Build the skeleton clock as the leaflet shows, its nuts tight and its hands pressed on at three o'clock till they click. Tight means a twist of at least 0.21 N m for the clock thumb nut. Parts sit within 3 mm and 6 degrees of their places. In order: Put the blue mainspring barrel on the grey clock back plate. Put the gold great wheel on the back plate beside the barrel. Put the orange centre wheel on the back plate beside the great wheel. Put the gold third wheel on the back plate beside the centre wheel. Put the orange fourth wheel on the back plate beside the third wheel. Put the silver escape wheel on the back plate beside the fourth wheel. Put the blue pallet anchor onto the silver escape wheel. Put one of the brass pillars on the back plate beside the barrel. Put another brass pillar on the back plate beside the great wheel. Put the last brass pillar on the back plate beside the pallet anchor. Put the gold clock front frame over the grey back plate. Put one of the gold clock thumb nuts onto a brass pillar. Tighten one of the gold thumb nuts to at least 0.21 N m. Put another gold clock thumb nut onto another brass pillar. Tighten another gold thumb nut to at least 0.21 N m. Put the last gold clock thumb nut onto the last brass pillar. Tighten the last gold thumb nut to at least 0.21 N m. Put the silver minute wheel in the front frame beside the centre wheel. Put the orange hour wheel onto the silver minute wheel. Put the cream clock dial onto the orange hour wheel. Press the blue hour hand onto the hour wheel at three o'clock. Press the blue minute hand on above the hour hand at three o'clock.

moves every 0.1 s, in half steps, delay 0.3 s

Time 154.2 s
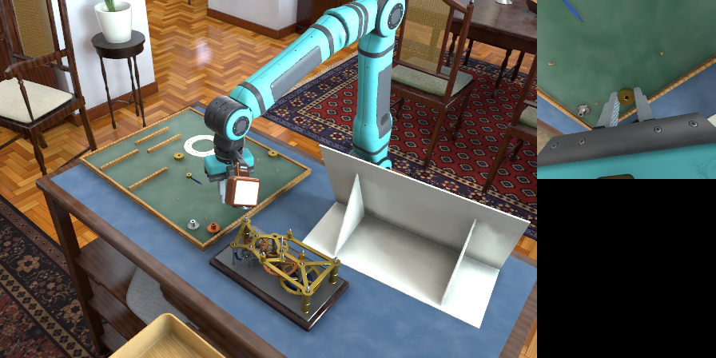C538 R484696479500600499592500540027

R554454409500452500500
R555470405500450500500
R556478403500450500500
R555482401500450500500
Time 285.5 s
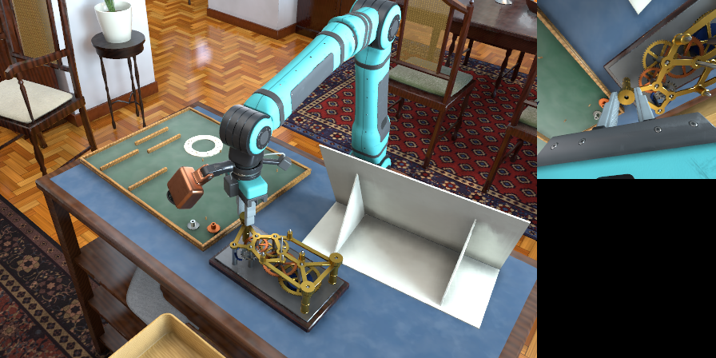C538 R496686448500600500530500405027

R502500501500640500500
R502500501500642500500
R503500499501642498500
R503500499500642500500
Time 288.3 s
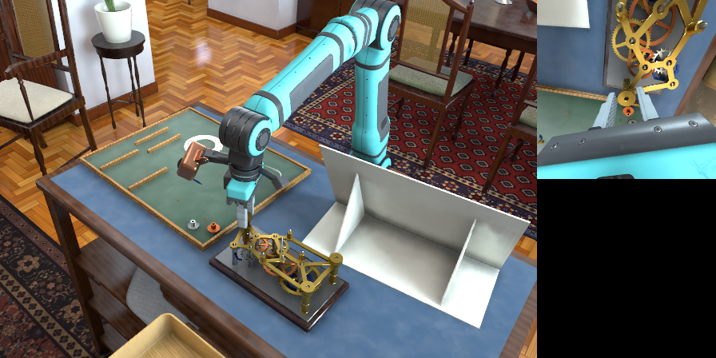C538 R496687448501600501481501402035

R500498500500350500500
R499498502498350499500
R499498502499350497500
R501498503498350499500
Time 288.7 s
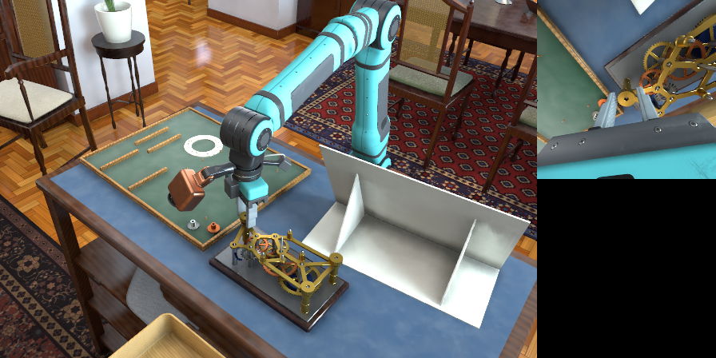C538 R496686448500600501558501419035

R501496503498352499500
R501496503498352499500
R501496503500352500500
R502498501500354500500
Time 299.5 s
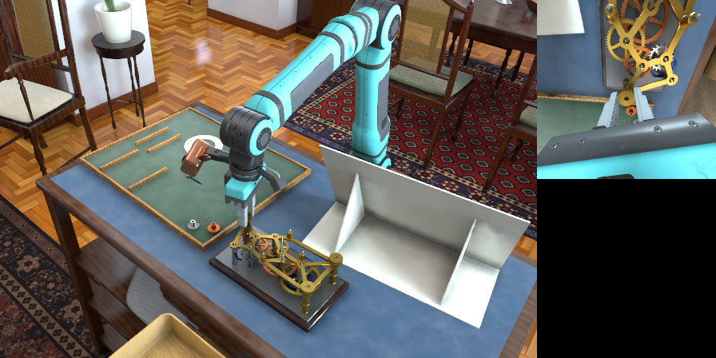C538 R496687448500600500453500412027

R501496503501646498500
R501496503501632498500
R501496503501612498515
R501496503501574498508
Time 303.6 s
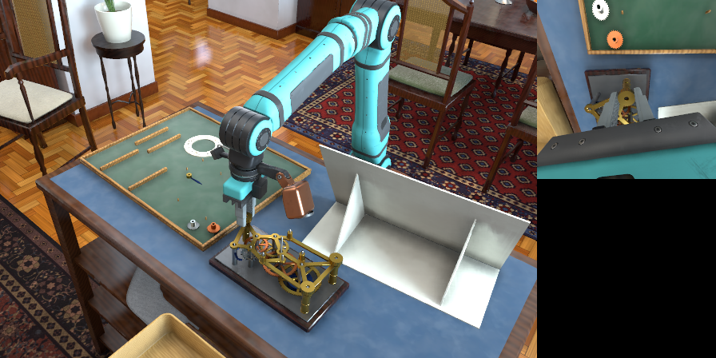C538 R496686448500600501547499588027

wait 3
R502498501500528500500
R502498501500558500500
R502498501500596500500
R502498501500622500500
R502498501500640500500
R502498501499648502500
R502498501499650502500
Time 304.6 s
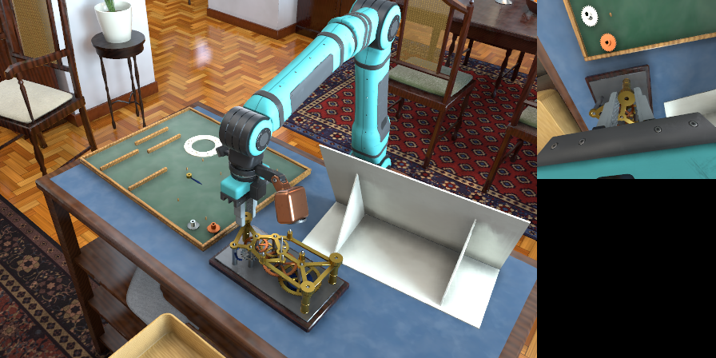C538 R496686448500600501566499575027

R502498501499650502500
R502498501499650502500
R500496500499650502500
R500496500501650503500
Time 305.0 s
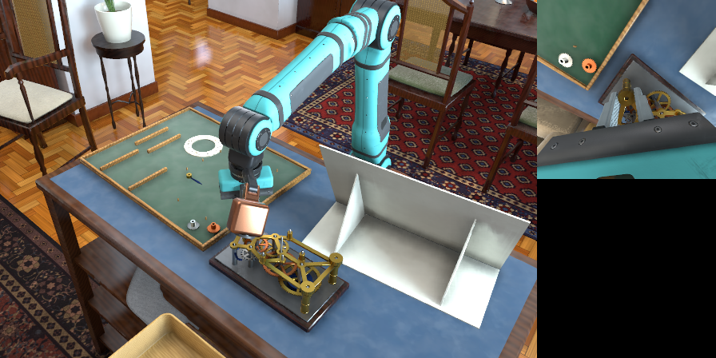C538 R496686448501600501600499508027

R500496500502650501500
R499496502502648501500
R499496502501648503500
R499496502501648503500
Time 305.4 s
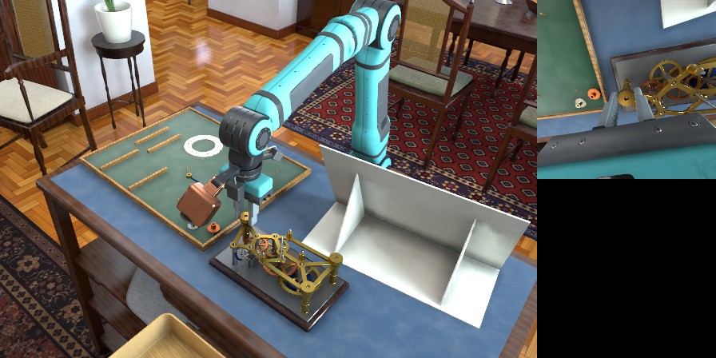C538 R496687448501600500574499433027

R499496502501650503500
R499496502502650501500
R501496503502650501500
R501496503502650501500
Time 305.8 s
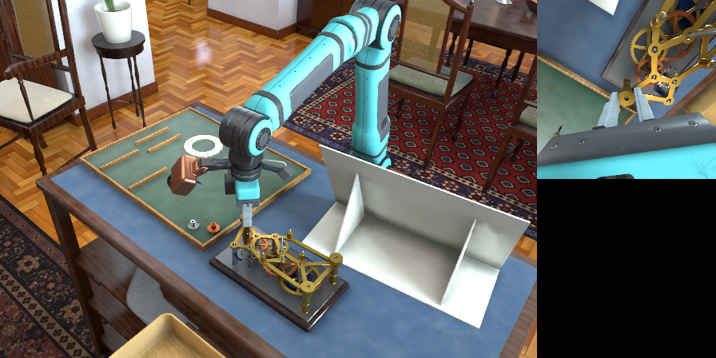C538 R496687448500600500493500400027

R501496503502648501500
R501496503501648498500
R501496503501646498500
R501496503501632498500
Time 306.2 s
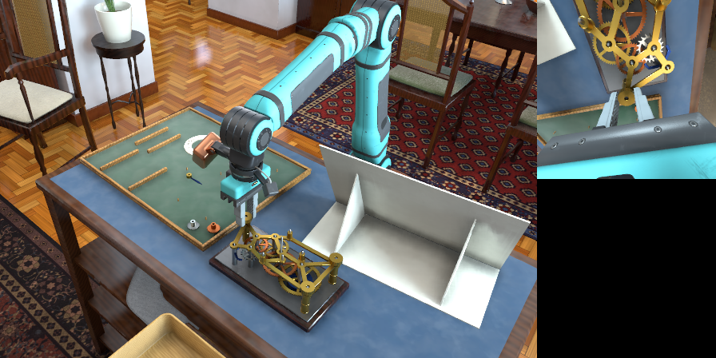C538 R496687448500600500429500430027

R501496503500612500514
R501496503500574500508
hold
hold
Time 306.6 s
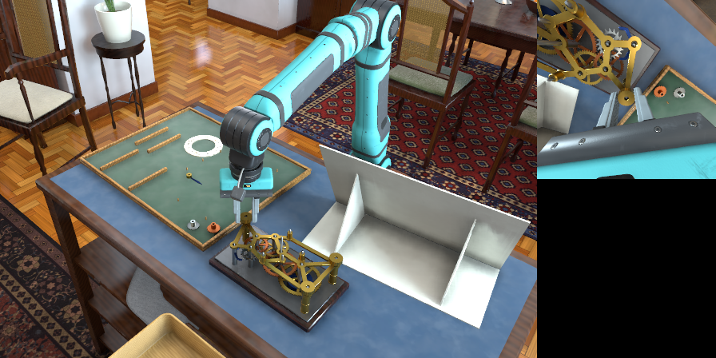C538 R496687448500600500400500501027

R500498500501498498500
R500498500501472498500
R502498501500442500500
R502498501500406500500
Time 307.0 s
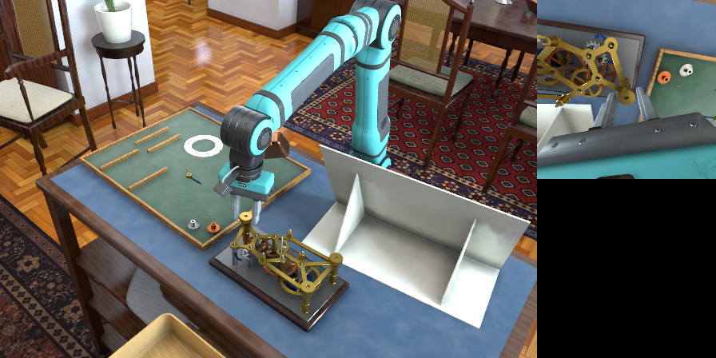C538 R496686448500600500405500533035

R501498503500378500500
R501498503500360500500
R501498503500354500500
R502496501498350499500
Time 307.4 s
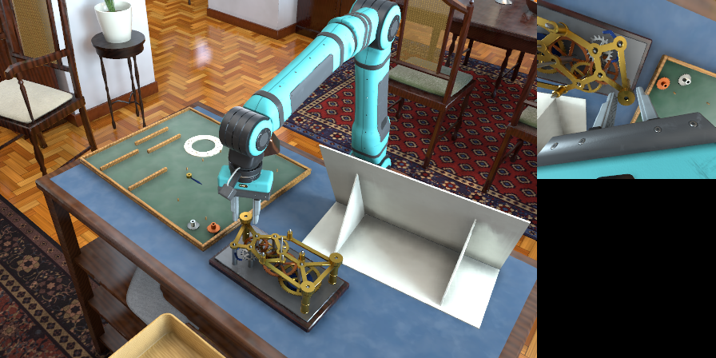C538 R496686448500600501400500510035

R502496501498350499500
R502498501498350499500
R501498503499350502500
R501498503499352502500
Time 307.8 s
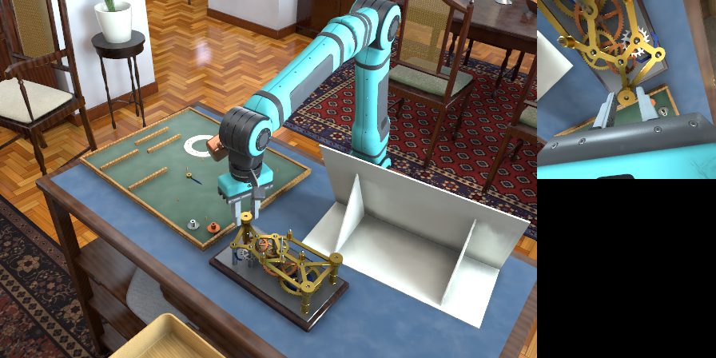C538 R496686448501600501428501430035

R501496503497350501500
R501498503498352499500
R499498502498350499500
R502498501498350499500
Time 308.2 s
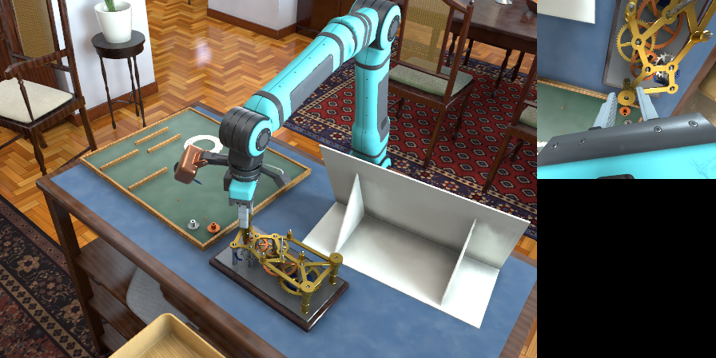C538 R496686448500600501492501400035

R502498501498350499500
R502496501498350499500
R501496503500352500500
R499496502500352500500
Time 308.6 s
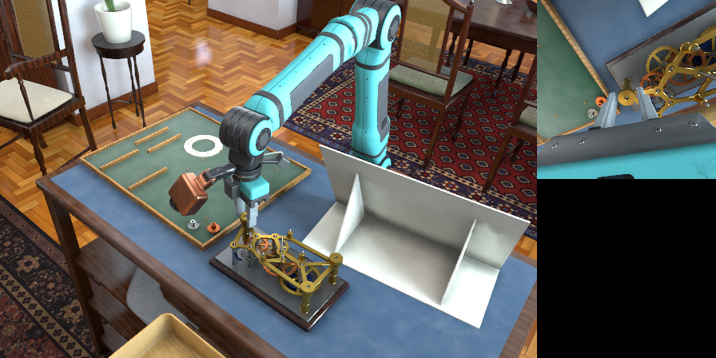C538 R496687448500600501567500425035

R499498502500352500500
R500498500498350499500
R502498501499354497500
R501498503501368498500
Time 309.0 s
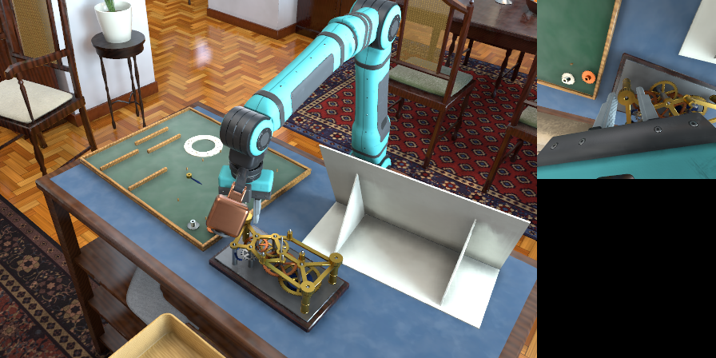C538 R496686448500600501600500497035

R501498503501390498500
R499498502500426500500
hold
hold
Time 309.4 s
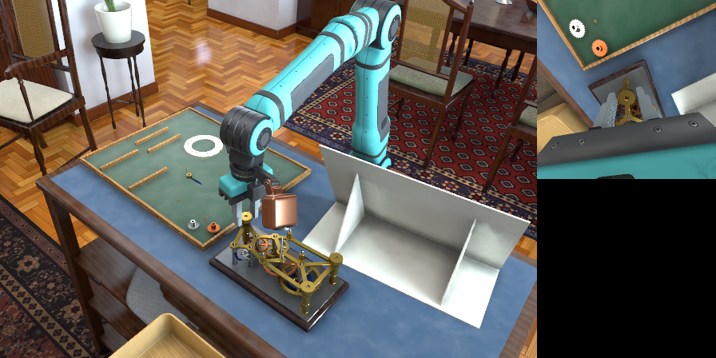C538 R496686448500600500567500574035

R502498501500496500487
hold
hold
hold
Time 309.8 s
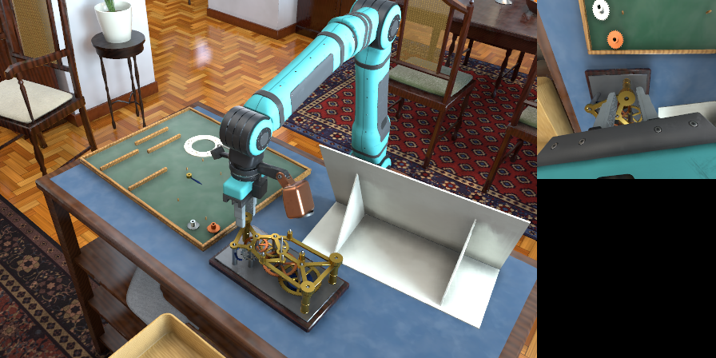C538 R496686448500600500547500588035

hold
R502498501500500500493
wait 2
R502498501500528500500
R502498501500560500504
R502498501500598500500
R502498501500624500500
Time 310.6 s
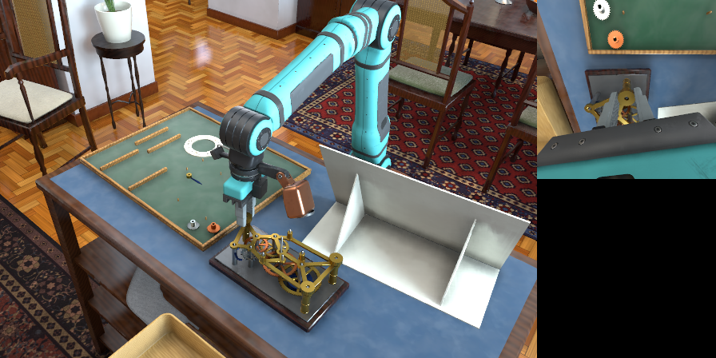C538 R496686448500600500548500588027

R502498501500640500500
R502498501500646500500
R502498501500650500500
R502498501500650500500
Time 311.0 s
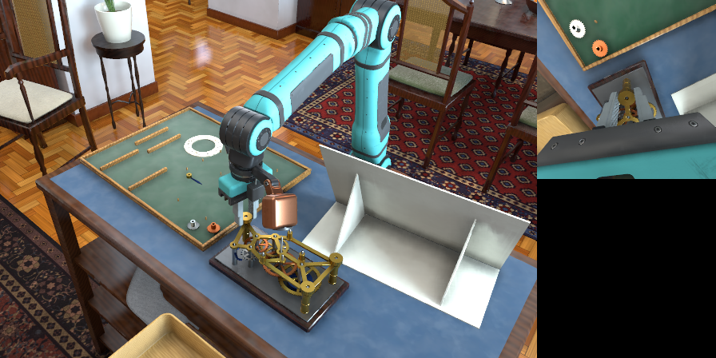C538 R496686448500600501584500555027

R502496501500650500500
R500496500499650502500
R500496500499650502500
R500496500499650502500
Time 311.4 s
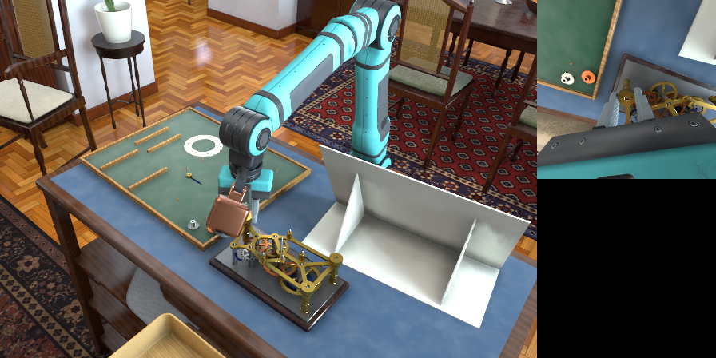C538 R496686448501600501598500478027

R500496500501650503500
R500496500502650501500
R499496502502652501500
R499496502502652501500
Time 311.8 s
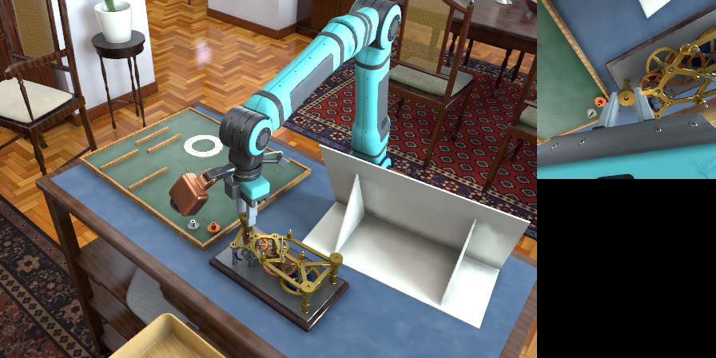C538 R496687448501600500551500414027

R499496502502650501500
R499496502502650501500
R499496502502650501500
R499496502502650501500
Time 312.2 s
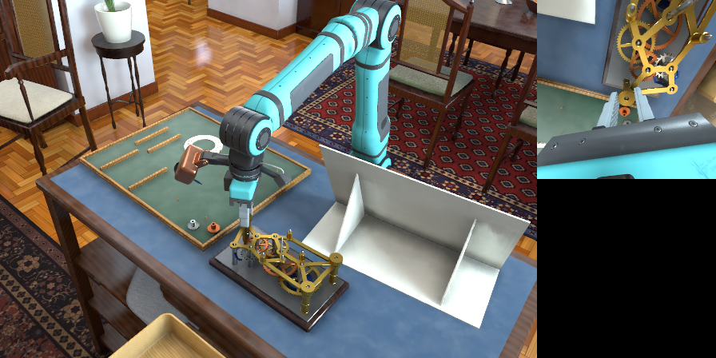C538 R496687448501600500472500404027

R501496503502650501500
R501496503503648499500
R501496503501634498500
R501496503501612498514
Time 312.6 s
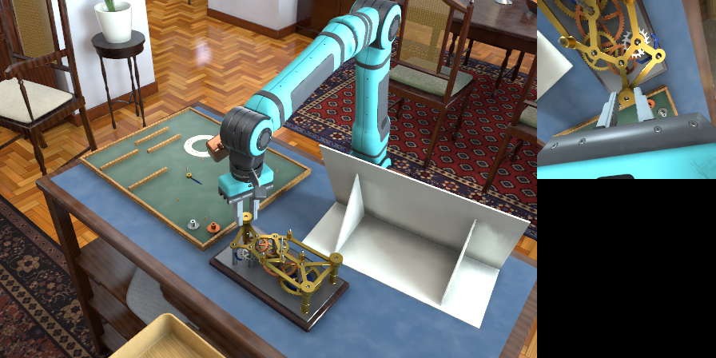C538 R496687447500600500411500454027

R501496503500574500508
hold
hold
R501498503501498498500
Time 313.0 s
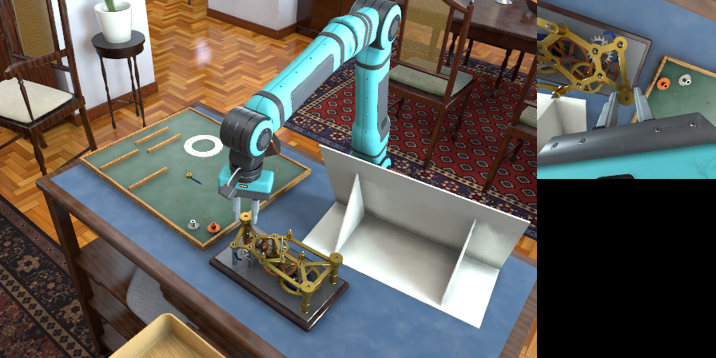C538 R496686448500600500404500528040

R501498503501472498500
R501498503500442500500
R499498502500406500500
R502498501498378499500
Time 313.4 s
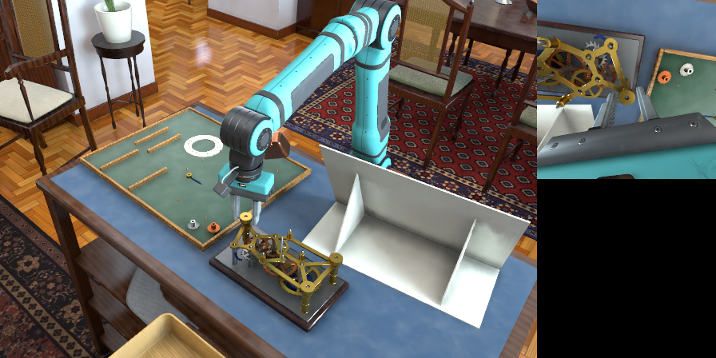C538 R496686448500600501405500533035

R502498501500360500500
R502498501500352500500
R501496503500350500500
R501496503500350500500
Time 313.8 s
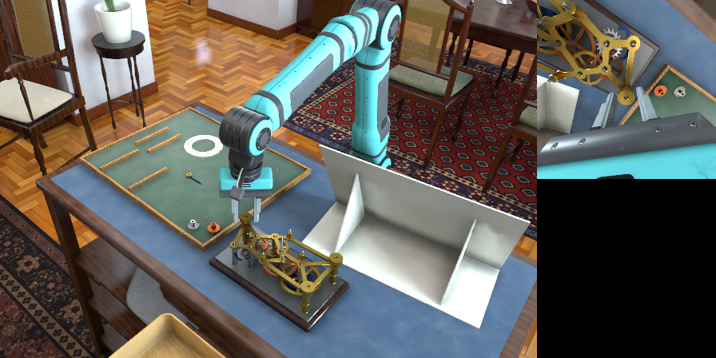C538 R496686448501600500401501484035

R501496503498352499500
R502498501497352501500
R502498501497352501500
R502498501497350501500
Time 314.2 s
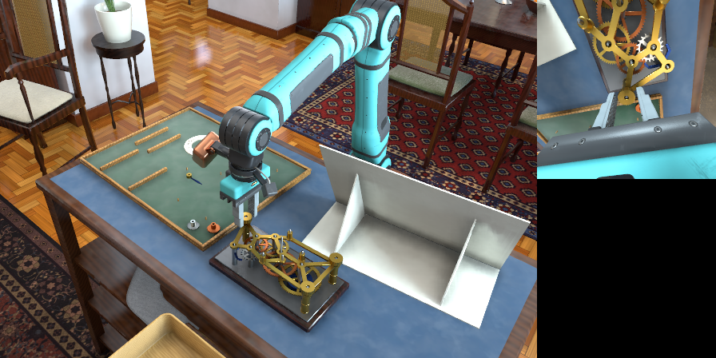C538 R496686448501600501452501412035

R501498503500350500500
R499498502500350500500
R499498502500352500500
R499498502498352499500
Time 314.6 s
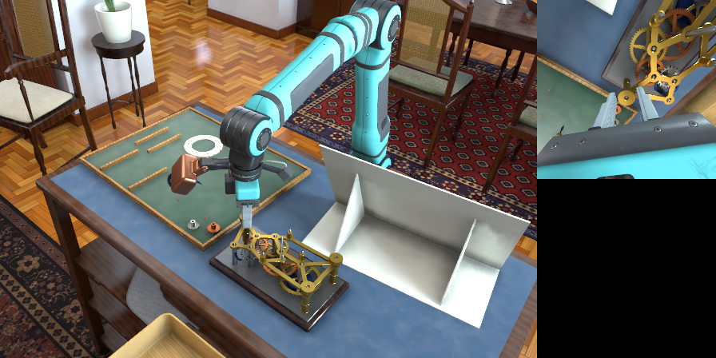C538 R496686448500600500521500402035

R501496503498352499500
R501496503498350499500
R502496501498350499500
R502498501501350498500
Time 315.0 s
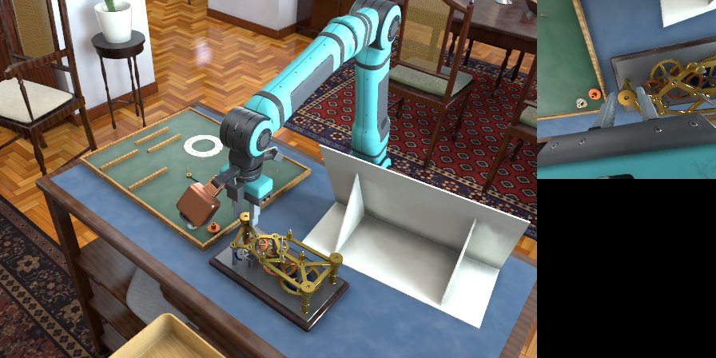C538 R496687448500600501585501448035

R502498501501352498500
R501498503501354498500
R499498502498368499500
R499498502498390499500
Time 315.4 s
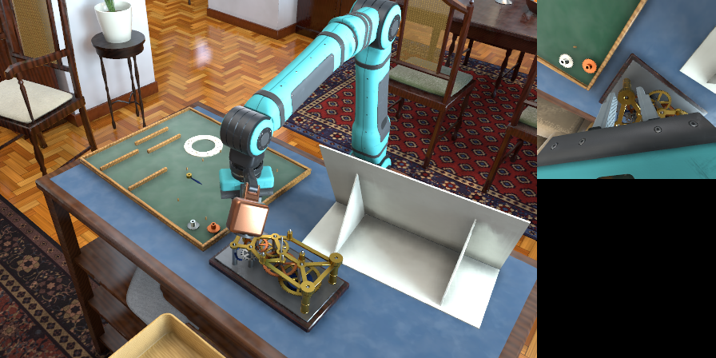C538 R496686448500600501593500536035

R500498500500426500500
R502498501
hold
R501498503500496500465
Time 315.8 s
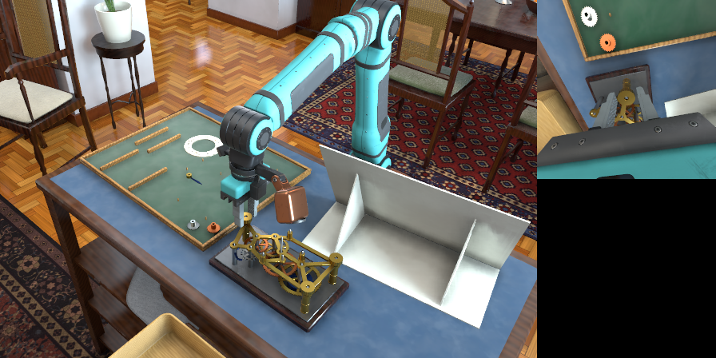C538 R496686448500600500557500582035

hold
hold
hold
R501496503500506500500
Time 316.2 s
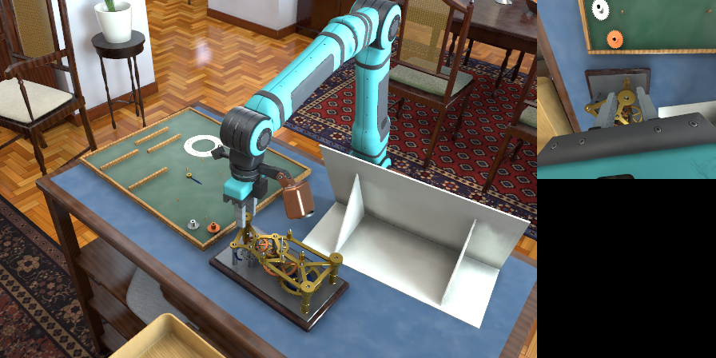C538 R496687448500600500547500588027

R501496503500530500500
R501496503500558500500
R501496503500592500500
R501496503500614500500
R501496503500628500500
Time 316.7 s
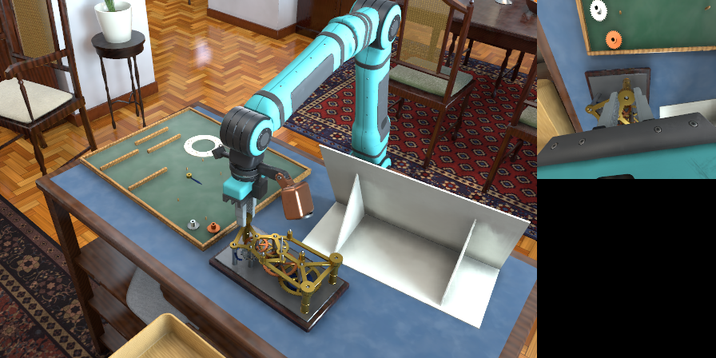C538 R496687448500600500553500585027

R501496503500634500500
R501496503500636500500
R501496503500636500500
R501496503500636500500
